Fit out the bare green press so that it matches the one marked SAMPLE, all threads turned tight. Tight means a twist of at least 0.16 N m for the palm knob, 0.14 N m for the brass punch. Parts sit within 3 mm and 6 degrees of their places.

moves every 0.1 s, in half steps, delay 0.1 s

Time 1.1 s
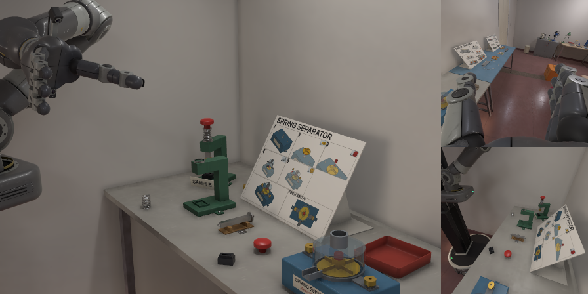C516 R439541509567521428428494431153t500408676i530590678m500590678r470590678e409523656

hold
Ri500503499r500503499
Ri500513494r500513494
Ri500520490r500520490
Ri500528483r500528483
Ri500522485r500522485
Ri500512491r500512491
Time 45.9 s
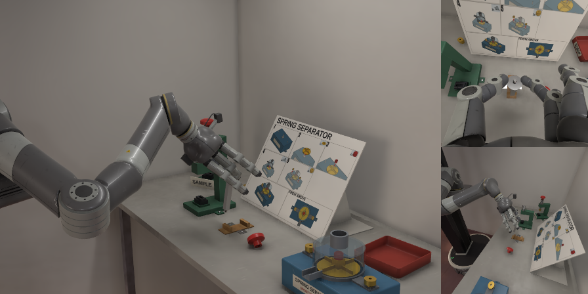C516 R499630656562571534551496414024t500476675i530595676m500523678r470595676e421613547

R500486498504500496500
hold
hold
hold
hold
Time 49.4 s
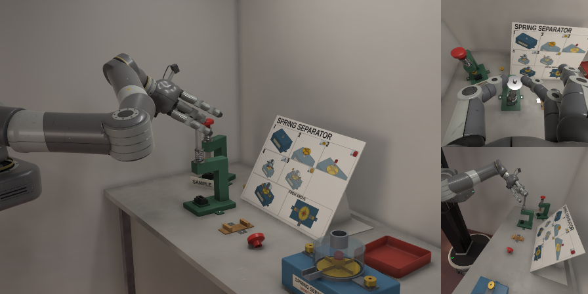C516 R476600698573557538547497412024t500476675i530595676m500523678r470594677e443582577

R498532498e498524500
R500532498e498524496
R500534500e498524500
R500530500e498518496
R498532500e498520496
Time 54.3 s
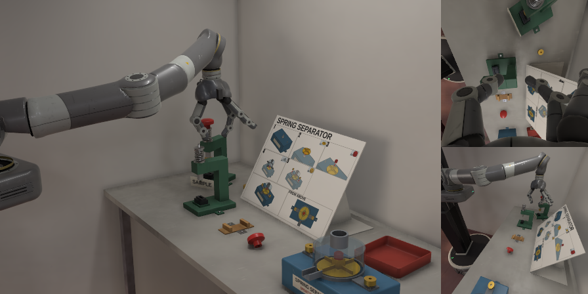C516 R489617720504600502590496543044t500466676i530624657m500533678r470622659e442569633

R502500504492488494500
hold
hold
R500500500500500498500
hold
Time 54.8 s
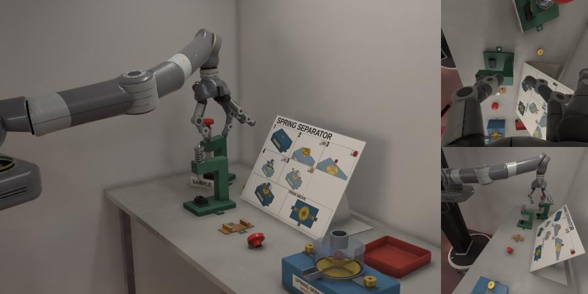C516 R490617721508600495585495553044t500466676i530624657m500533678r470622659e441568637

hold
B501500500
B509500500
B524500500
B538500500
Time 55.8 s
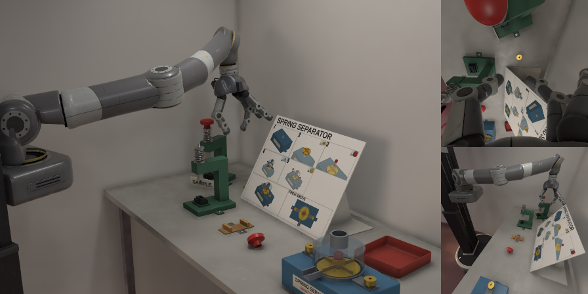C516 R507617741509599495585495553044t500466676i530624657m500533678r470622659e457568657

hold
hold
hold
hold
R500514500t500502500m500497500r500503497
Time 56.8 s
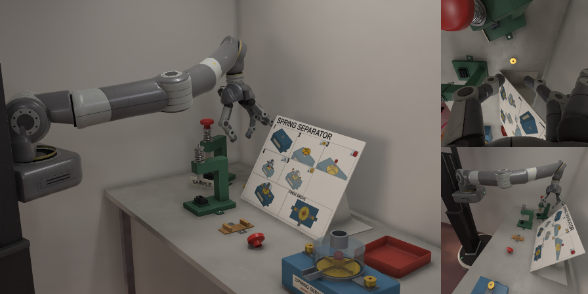C516 R511628744509599495585495553037t500468675i530625657m500528677r470621660e462574659

R509578489i500505496r500504496
R509568489i500503497r500501499
R507556490
R506550494i500504496
R506546496i500503497e498534494
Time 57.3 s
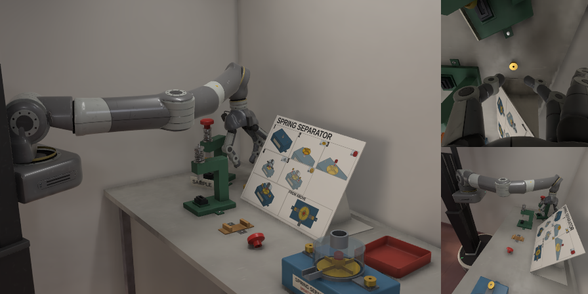C516 R513648741509599495585495553039t500468676i530620661m500530678r470625657e463586656

R504544494i500503497
R502534496i500503497
R502522498i500503497
R500510500i500503497
Ri500503497
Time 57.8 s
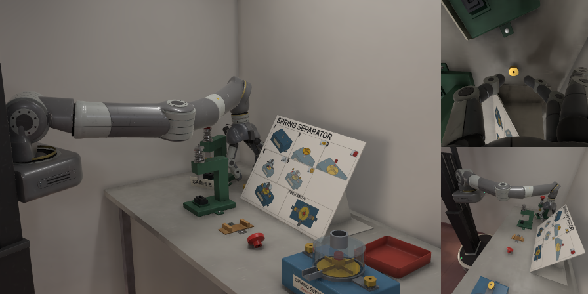C516 R514658740509599495585495553039t500468676i530618663m500530678r470625657e463592655

hold
hold
hold
R502512498
R504526496
R502536496
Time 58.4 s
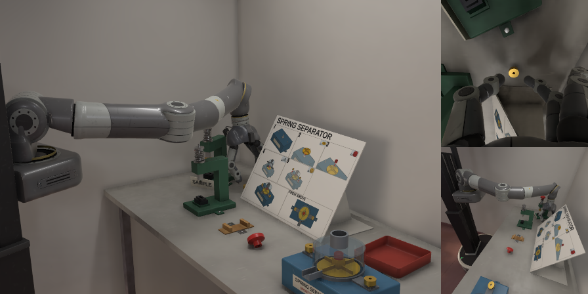C516 R514661740509599495585495553039t500468676i530616665m500530678r470625657e463593655

R502538498
R500530500
R500520500
R498510500
hold
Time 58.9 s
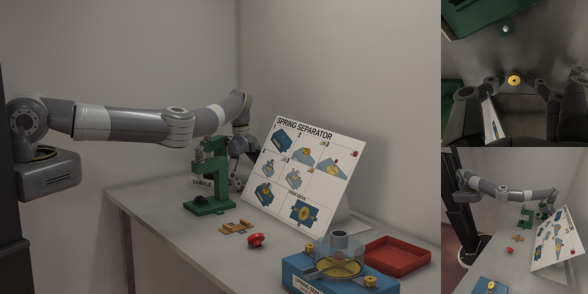C516 R515668739509599495585495553039t500468676i530616665m500530678r470625657e462597655

hold
Rt500499500
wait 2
Rt500504500i500509492m500495500
hold
Rm500495500
Rt500505500m500495500
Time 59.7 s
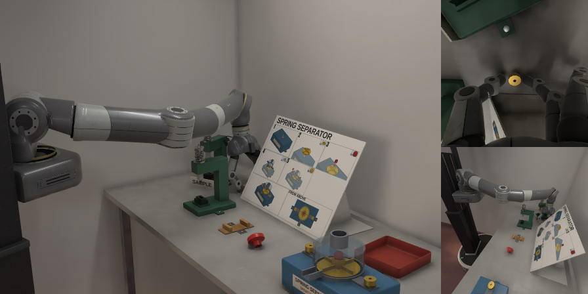C516 R514668739509599495585495553033t500470676i530619662m500526678r470625657e462597655

Rm500495500
Rt500505500m500495500
Rt500505500m500495500
Rm500498500
Rt500501500m500497499
Rt500504499i500502498m500492497r500496503
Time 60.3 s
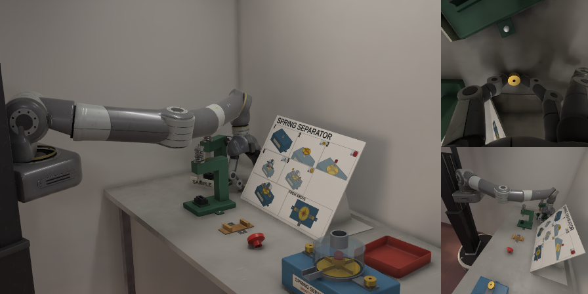C516 R514668739509599495585495553023t500475676i530620661m500521679r470625657e462597655

Rt500507497i500498502m500488495r500493506
Ri500494505m500488495r500493506
R502496500t500508497i500493505m500488496r500492506
R500482502t500508498i500493505r500492506
R498460504i500495504r500492506e502486500
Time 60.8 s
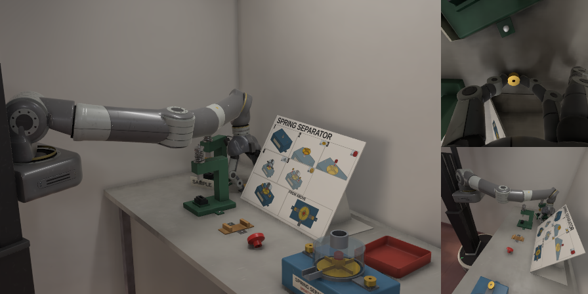C516 R515668739509599495585495553021t500475675i530613667m500519677r470616664e462597655

R496440504i500494504r500492505
R494424506i500496503r500492505
R492410508i500498501r500492505
R489404511r500492505e500450508
R487402513e499448516
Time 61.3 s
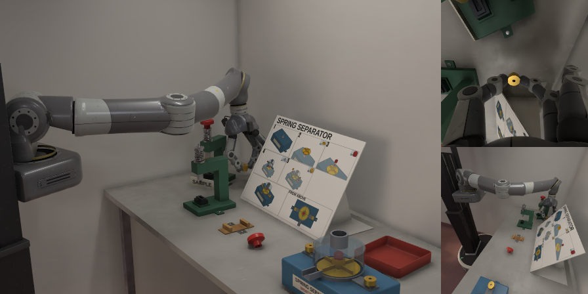C516 R513648741510599496585494553021t500475676i530605672m500519678r470604672e463588655

R489406513e495444518
R491410511e493446518
R492422508e493452518
R496436504e493462516
R498452502
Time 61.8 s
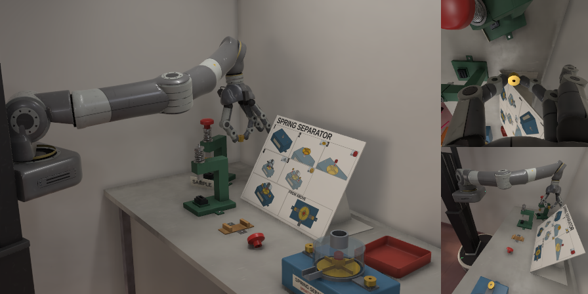C516 R510624744509599496585494553021t500475676i530603674m500519678r470599675e462574659

R498468502
R498482500
R500494500
hold
hold
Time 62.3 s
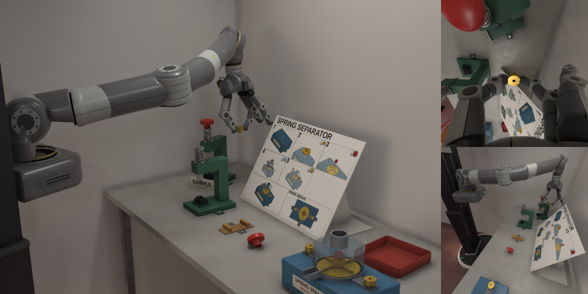C516 R510618744509599495585495553021t500475676i530603674m500519678r470599675e461569660

hold
B496500500
B484500500
B469500500
B457500500
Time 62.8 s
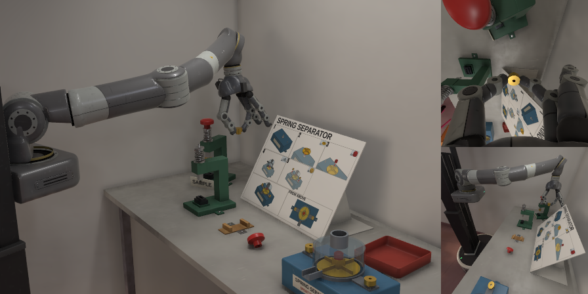C516 R507619741509599495585495553021t500475676i530603674m500519678r470599675e459569658

B451500500
B451500500
B457500500
B469500500
B485500500
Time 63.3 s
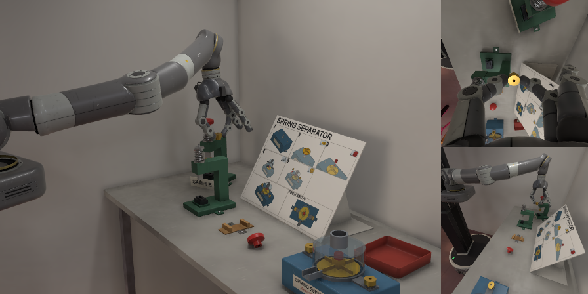C516 R490618721509599495585495553021t500475676i530603674m500519678r470599675e443569639

hold
hold
hold
hold
hold
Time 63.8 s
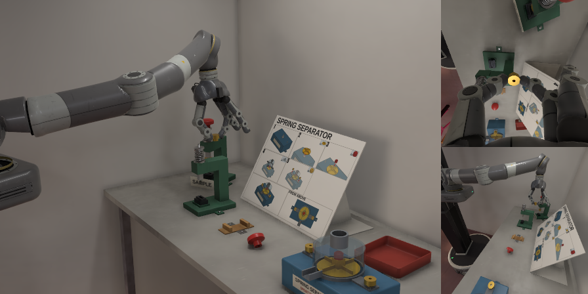C516 R489618720509599495585495553021t500475676i530603674m500519678r470599675e440569636

hold
R486506503500504500500
R468516506500508500500
R448530509500512500500
R431540512500518500500
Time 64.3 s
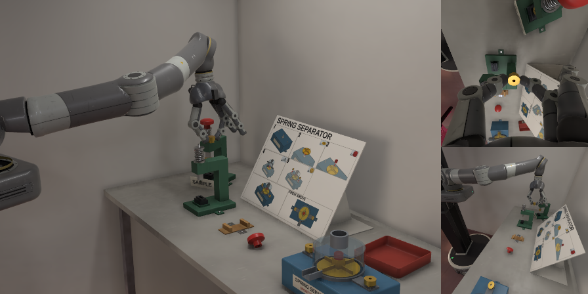C516 R485621721509599495587495549021t500475676i530603674m500519678r470599675e441569635

R417546516500524500500e506512492
R411550517500530502500
R413554519500534502500
R417552518500538502500
R429544518500542502500
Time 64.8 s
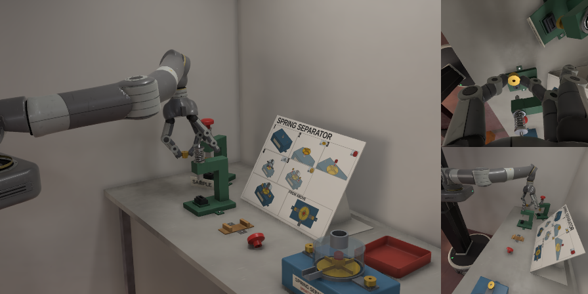C516 R461635726508599493597494523021t500475676i530603674m500519678r470599675e442571633

R441538515500546502500e493498520
R441538517500548502500e493506518
R433544519500544500500
R429556522500536500500
R433568519502530502500
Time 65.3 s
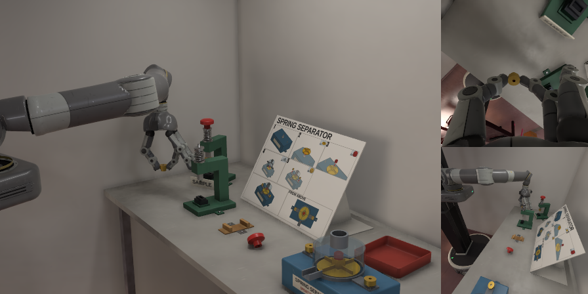C516 R443647731504599490598494481021t500475676i530603674m500519678r470599675e440570638

R453572512502520502500e497536514
R474570505500510500500e498544508
R488558501
R496542502
R498528500
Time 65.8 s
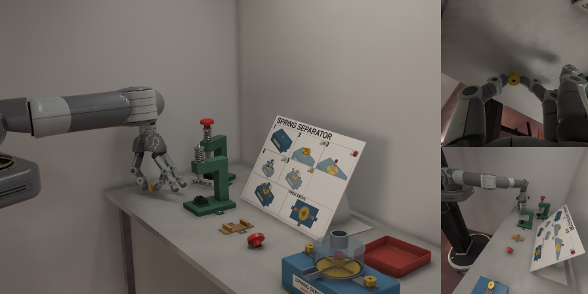C516 R433665733502599489594495468021t500475676i530603674m500519678r470599675e438579643

R500516500
R500508500t500508497m500489496
hold
hold
Rt500506498i500504498m500492497
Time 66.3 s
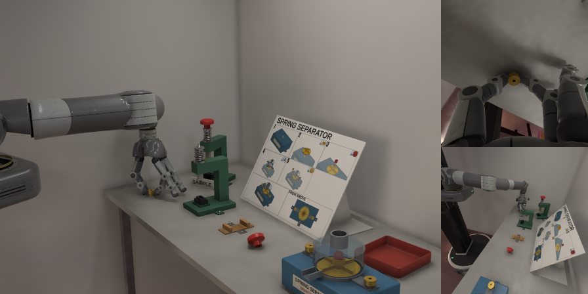C516 R433669733502599490595495468021t500476675i530603674m500519678r470599675e438581644

Rt500502499i500502499m500497499
Rt500499500i500499500m500501500
R500502498502500500500t500497500i500498501m500502500
R500502498506500498500t500496500m500503500
R500500498512500495500t500495501m500503500
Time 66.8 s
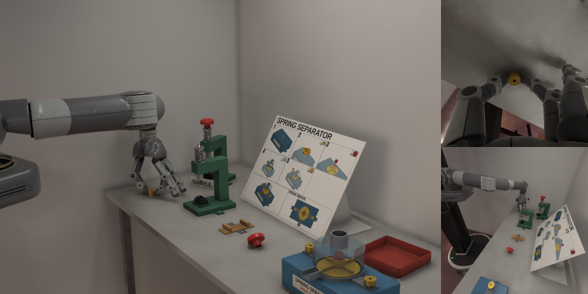C516 R433669733502600491595495468024t500475675i530602674m500522678r470599675e439581643

R498500496522500493500t500491501i500511493m500508500r500512492
R498500494530498490500t500490501i500514491r500519488
R496502492537498488500t500490501i500515489m500505500r500519487e524532415
R496504494543498488500t500492501i500511491r500514490e521548401
R496506494545498488500t500493501i500509492
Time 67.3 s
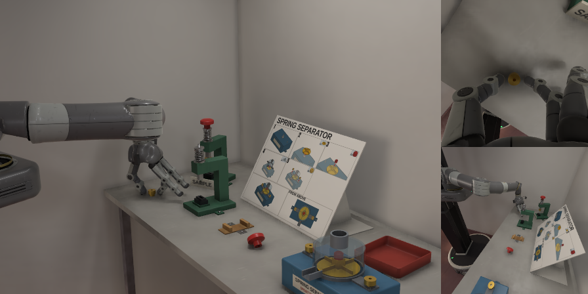C516 R433668732511598517594495468040t500466675i530615665m500530678r470618663e444585628

R496506494545498486500i500509492e505566400
R494508496543498486500i500508493r500505496
R494508496539498488500t500497501i500508493r500505496e486580417
R496508496533500488500t500498501i500505496e480576431
R498508498526500491500t500499501i500502498e479564445
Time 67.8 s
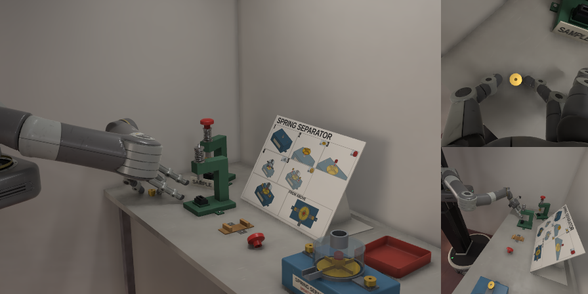C516 R432669732521582554595497468044t500463676i530624658m500530678r470624658e444602602

R498506498518500493500t500500501
R498506500512500495500t500501500r500502498
R500506500506500498500t500502500
hold
Rt500502500
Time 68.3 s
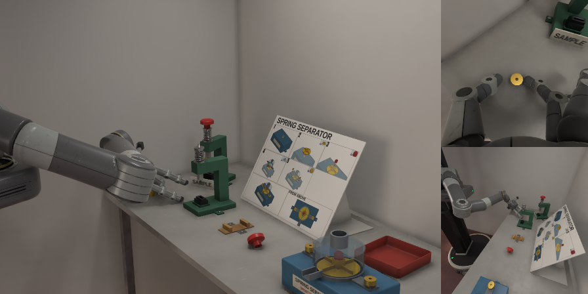C516 R432669732524573564595497468044t500463676i530625657m500530678r470623659e440613592

Rr500503497
R502504500t500503500
hold
hold
R508504500t500503499
R512506499498500496500
R510506499
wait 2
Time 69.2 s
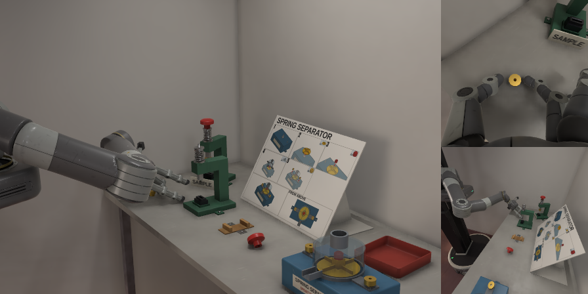C516 R433669732524573564595496468041t500466676i530625657m500530678r470622659e440612592

R508508500
R512508499
Rt500502500
R508508500
hold
hold
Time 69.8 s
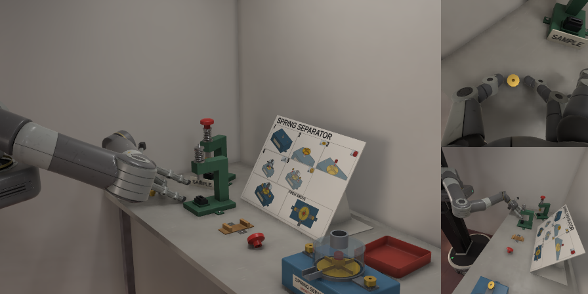C516 R434669732524573564595497468041t500466676i530625657m500530678r470622659e441612592

R506506500t500505500m500495500r500502498
hold
Rm500495500
Rt500505500m500495500
Rt500505500m500495500
Rt500505500m500495500
Rt500505500m500495500
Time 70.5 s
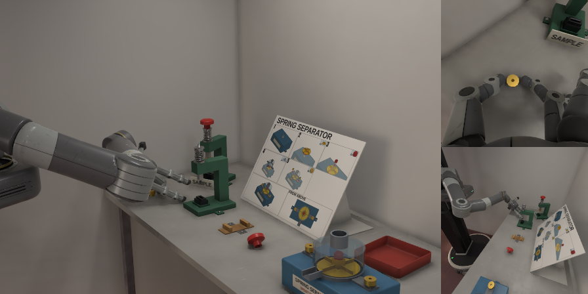C516 R434669732524573564595497468030t500469676i530625657m500523678r470621660e441612592

Rt500506500m500495500
Rt500506500m500495500
Rt500502499m500498499
Rt500504498i500498502m500494497r500502498
R504504500498502500500t500507498i500493506m500490496r500499501
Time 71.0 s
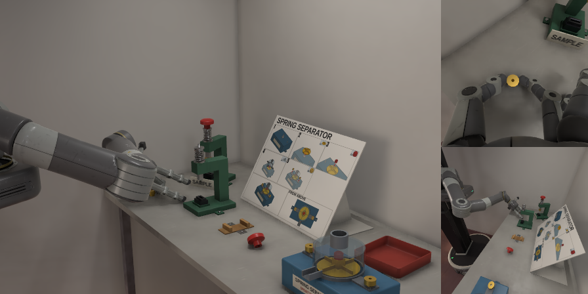C516 R434669732524573564595496468023t500472676i530625657m500518678r470621660e441612592

R504492500498504500500t500509497m500488495r500494505
R504476500498510498500i500493506m500489496r500492506e503496510
R502464502500522498500i500492506r500491506e501502524
R500464502500534500500t500507498i500492506m500490497r500493505e504498544
R502470502498544500500i500492506m500489496r500492505e509486562
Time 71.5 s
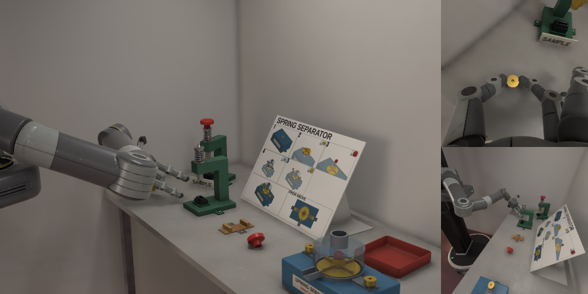C516 R435663732532573560590497456020t500474676i530615665m500517678r470611668e441611594

R506476502498550498500i500492505r500492505
R510480497500552498500e504480580
R514484493500556498500i500497502r500495503
R523486487498558498500i500496502r500496502
R531488482498558498500e492496569
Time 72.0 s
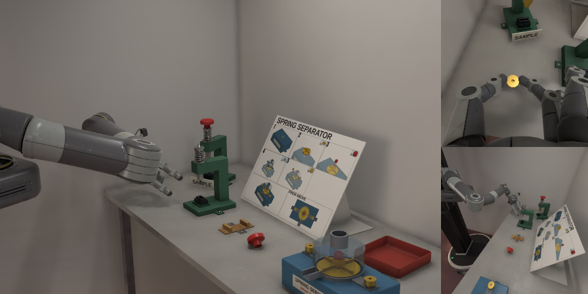C516 R438658730556573538559497419021t500474676i530606671m500517678r470602673e442608613

R539488474498560498500e491492561
R544490468498560500500i500497502r500497501e495478554
R548492465498560500500i500496502e498464548
R550492463498560498500i500497501r500497501e500450546
R548492467498560498500i500499500r500497501e500434548
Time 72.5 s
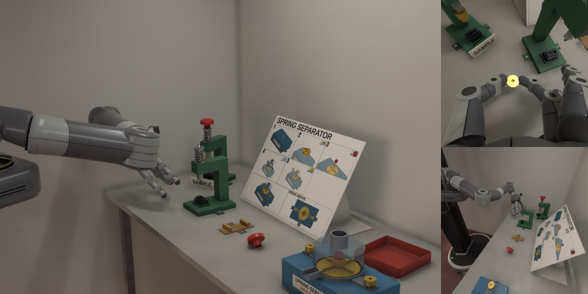C516 R450655721568573503507497400021t500474676i530599675m500517678r470597675e441604627

R545494472498560500500i500498500e497424554
R541494474498560500500i500497501e491410561
R537492478498560500500e483392565
R537490480500558500500
R537490478500554500500
